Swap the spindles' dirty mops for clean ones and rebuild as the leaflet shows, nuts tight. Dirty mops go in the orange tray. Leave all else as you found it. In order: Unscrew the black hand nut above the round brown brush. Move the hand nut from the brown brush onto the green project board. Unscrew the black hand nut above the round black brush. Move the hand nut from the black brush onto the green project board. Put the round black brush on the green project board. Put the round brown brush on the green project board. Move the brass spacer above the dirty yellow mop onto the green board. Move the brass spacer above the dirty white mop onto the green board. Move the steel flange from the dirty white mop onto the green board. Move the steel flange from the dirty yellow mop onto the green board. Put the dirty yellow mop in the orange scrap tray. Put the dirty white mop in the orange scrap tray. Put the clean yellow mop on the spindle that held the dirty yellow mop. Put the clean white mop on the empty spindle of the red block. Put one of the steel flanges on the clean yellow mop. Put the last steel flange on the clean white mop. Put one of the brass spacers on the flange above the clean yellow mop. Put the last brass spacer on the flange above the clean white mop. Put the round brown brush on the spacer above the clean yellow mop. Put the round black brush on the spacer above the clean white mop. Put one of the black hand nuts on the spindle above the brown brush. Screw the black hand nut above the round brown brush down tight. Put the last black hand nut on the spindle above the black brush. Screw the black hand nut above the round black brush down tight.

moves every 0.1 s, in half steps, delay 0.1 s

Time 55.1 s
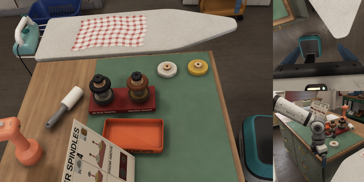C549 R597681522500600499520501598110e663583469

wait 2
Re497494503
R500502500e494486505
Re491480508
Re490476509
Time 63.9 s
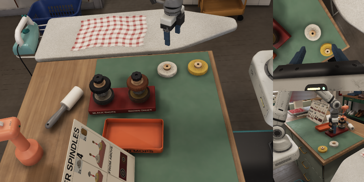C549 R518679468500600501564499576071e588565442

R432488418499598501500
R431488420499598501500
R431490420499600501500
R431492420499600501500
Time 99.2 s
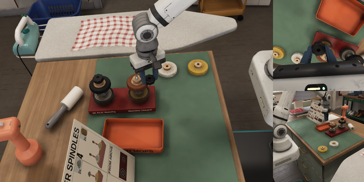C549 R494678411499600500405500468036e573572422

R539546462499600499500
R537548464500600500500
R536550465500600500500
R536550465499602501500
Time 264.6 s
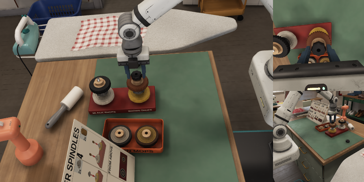C549 R480684424500600500600500507047e562579427

R500500500501382499500
R500498500501384499500
R500498500500384500500
R500498500500384500500
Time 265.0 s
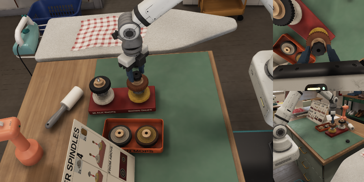C549 R481684424500600500561500579047e561579427

R501500499501382499500
R500500500501382499500
R500500500500382500500
R501498501500384500500
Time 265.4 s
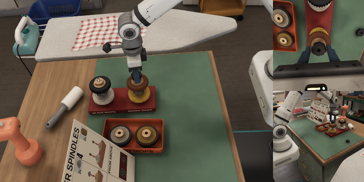C549 R481684424500600500481500598047e562579427

R501498501501384499500
R500500500501384499500
R499500499500382500500
R500500500500382500500
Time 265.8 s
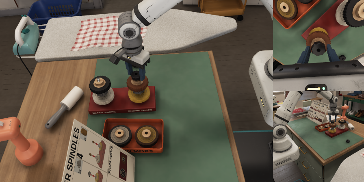C549 R481683424500600500414500551047e562579427

R501498501500384500500
R500498500501384499500
R500498500501384499500
R501500499500382500500
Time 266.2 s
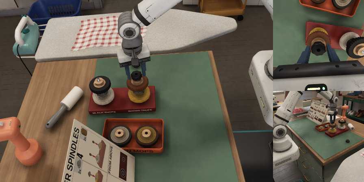C549 R480683424500600500405500470047e562579427

R503500500500390500500
R501500501500430500500
R500500500500472500500
hold
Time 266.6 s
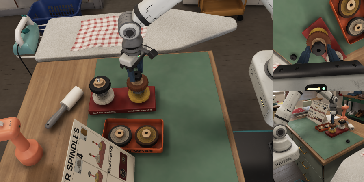C549 R481683424500600500448500415047e562579427

R500498500
R500498500500502500460
R500498500500502500460
R500500500500500500460
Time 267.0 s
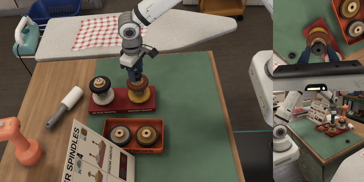C549 R481683424500600500450500413047e562579427

R500500500500500500460
hold
hold
R500500500500508500500
